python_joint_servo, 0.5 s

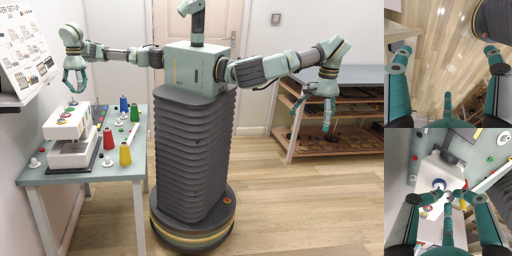R joints 86 69 -58 111 151 -138 -30, 427 -373 274, 12 10 -99, -60 80 0, 24, tips 0 -19 146, 17 10 147, -18 10 146. L joints 106 24 65 110 25 127 85, 164 586 301, 0 0 -100, 0 -100 0, 142, tips 0 82 147, 71 -41 147, -71 -41 147. Torso joints 269. Base. Camera 1150 662 698, -76 -46 -46, -53 85 3
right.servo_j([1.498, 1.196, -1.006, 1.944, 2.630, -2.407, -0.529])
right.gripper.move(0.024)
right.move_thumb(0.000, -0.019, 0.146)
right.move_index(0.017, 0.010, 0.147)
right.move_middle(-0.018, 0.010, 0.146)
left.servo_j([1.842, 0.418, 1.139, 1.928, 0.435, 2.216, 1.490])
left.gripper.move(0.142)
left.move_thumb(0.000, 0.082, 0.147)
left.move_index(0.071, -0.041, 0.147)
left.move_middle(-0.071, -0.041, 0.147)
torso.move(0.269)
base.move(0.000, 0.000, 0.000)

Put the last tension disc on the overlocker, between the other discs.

right.servo_j([1.746, 0.929, -1.355, 1.616, 2.627, -2.443, -0.590])
right.gripper.move(0.009)
right.move_thumb(0.000, -0.015, 0.144)
right.move_index(0.010, 0.006, 0.143)
right.move_middle(-0.012, 0.007, 0.144)
left.servo_j([1.846, 0.419, 1.135, 1.927, 0.430, 2.219, 1.486])
torso.move(0.268)
